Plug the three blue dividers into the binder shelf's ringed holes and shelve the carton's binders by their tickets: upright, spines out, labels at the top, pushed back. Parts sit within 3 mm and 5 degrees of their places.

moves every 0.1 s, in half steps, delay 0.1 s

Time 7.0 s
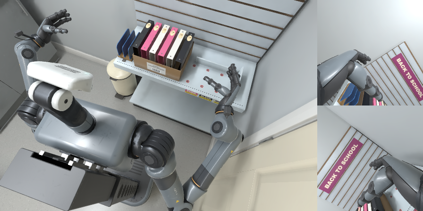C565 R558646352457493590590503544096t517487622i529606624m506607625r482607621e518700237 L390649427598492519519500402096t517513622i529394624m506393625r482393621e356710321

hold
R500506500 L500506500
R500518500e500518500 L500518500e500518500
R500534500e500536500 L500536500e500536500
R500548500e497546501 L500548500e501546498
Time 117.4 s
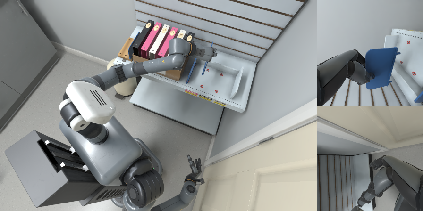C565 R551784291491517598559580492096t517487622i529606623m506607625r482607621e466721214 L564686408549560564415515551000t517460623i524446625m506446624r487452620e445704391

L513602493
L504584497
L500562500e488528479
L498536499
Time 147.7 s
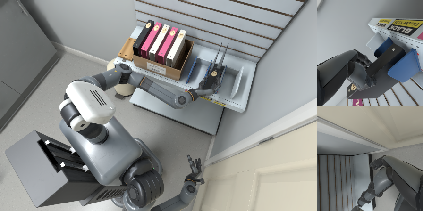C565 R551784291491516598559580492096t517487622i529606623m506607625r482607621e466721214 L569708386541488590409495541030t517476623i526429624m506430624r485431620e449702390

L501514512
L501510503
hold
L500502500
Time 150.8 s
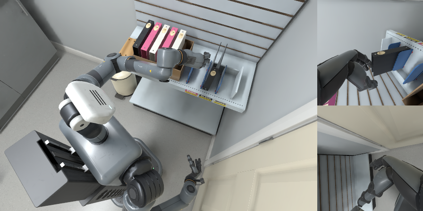C565 R551784291491516598559580492096t517487622i529606623m506607625r482607621e466721214 L543671395532559574408500539042t516483624i526425624m506425624r485424621e440691401

L469480563465500516500
L472486564463500515500
L473494567463502515500
L474500570466502514500
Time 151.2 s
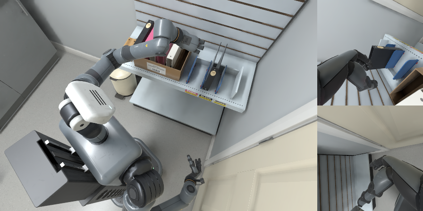C565 R551784291491516598559580492096t517487622i529606623m506607625r482607621e466721214 L536668408524579556408500540042t516483624i526425624m506425624r485424621e438687403

L476504571466502514500
L477510571465502516500
L477514573465502516500
L477518571468502515500
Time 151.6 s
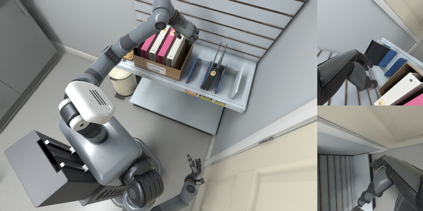C565 R551784291491516598559580492096t517487622i529606623m506607625r482607621e466721214 L531669422515593533409500542042t516483624i526425624m506425624r485424621e438683405

L479532568469504513500
L483546561471502512500
L490552538483500507500
L495550513
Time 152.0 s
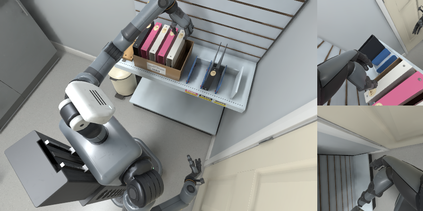C565 R551784291491516598559580492096t517487622i529606623m506607625r482607621e466721214 L526676436505599510410500544042t516483624i526425624m506425624r485424621e441677405

L497534501
L498518499502500501500
hold
hold
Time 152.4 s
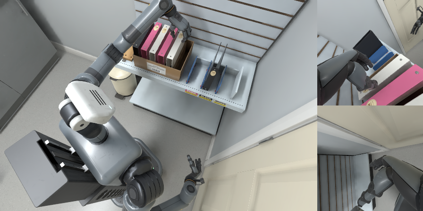C565 R551784291491516598559580492096t517487622i529606623m506607625r482607621e466721214 L525684437504600508410500544042t516483624i526425624m506425624r485424621e440680405

hold
hold
L500518500
L499538502
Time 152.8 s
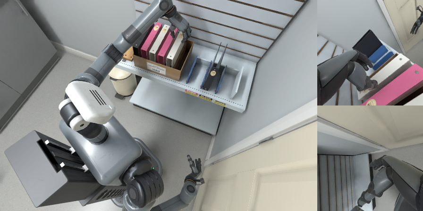C565 R551784291491516598559580492096t517487622i529606623m506607625r482607621e466721214 L525684438504600508410500544042t516483624i526425624m506425624r485424621e440680405

L497548501
L498546499
L501538498
L503530499
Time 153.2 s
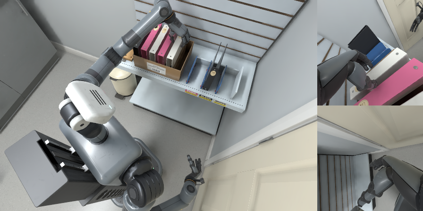C565 R551784291491517598559580492096t517487622i529606623m506607625r482607621e466721214 L525694438504600508410500544041t517483624i526425624m506425624r485424621e438685404

L502516501t500499500
L500506500
hold
Lt501500500
Lt501497500i500502500m500502500r500502500
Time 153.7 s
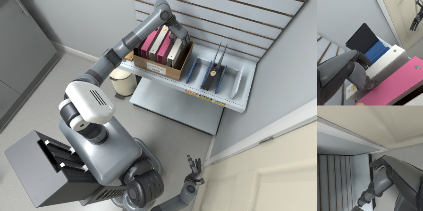C565 R551784291491516598559580492096t517487622i529606623m506607625r482607621e466721214 L525697437503600508410500544040t516481624i526425624m506425624r485424621e437687403

Lt501495500i499507500m500508500r501508500
Lt501500500
Lt501492499i500502500m500499500r500503500
Lt502478494i499508498m500500499
Lt503465488i499514496m500504498
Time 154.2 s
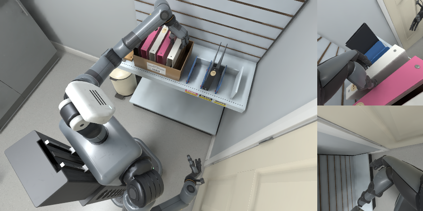C565 R551784291491516598559580492096t517487622i529606623m506607625r482607621e466721214 L525697438503600508410500544034t517480624i526430625m506430624r485431621e437687403

L500496500t504466487i499518494m500508497r500506499
L500480500t504466488i498522494m500511497
L500456500t504467488m500512497
L499424502m500511497r501507498
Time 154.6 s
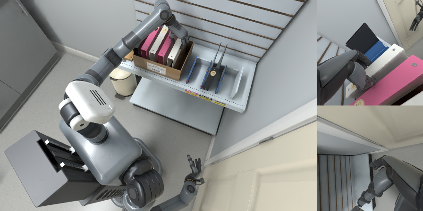C565 R551784291491517598559580492096t517487622i529606623m506607625r482607621e466721214 L525696438503600508410500544030t517475623i526428624m506428624r485429621e437687404

L498400499501500498500t504466487
L501388494504500497500
L504392488511500496500
L509410478521500493500
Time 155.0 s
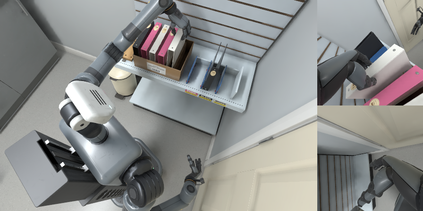C565 R551784291491517598559580492096t517487622i529606623m506607625r482607621e466721214 L525677437505599509410500544030t517475623i526429625m506429624r485430621e441677405

L514430467530500488500
L519444462532500485500
L519450462535500484500
L519456462534500486500
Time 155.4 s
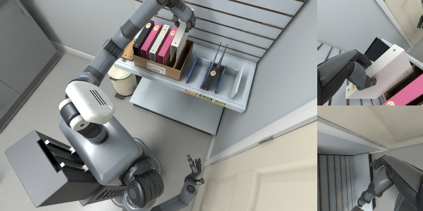C565 R551784291491516598559580492096t517487622i529606623m506607625r482607621e466721214 L528660432512595528410499544030t517476623i526429625m506429624r485430621e442673406

L519456462534500486500
L521458463534500486500
L521462463534500486500
L523468462534500486500
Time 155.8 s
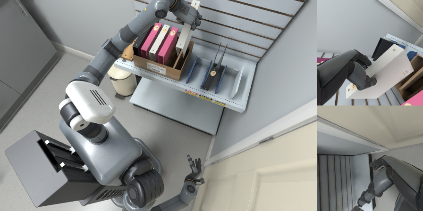C565 R551784291491516598559580492096t517487622i529606623m506607625r482607621e466721214 L533651425522583551410497543030t517476623i526429625m506429624r485430621e441673406

L525472463534500486500
L527478464534502486500
L527482464534502486500
L529488465534500486500
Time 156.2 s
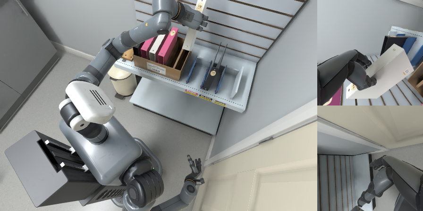C565 R551784291491517598559580492096t517487622i529606623m506607625r482607621e466721214 L538644418530565570409496542030t517476623i526429625m506429624r485430621e442673406

L531492464534500486500
L533496465536500487500
L535500466537500485500
L536504464535500484500
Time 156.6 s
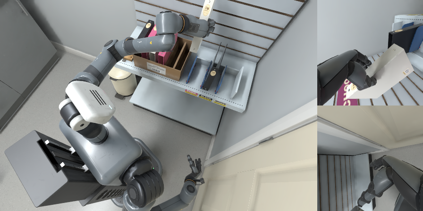C565 R551784291491517598559580492096t517487622i529606623m506607625r482607621e466721214 L545641411535542584409495541030t517476623i526429625m506429624r485430621e444675405

L538508465534500486500
L546510463536500487500
L554512460536500487500
L566514453531502487500
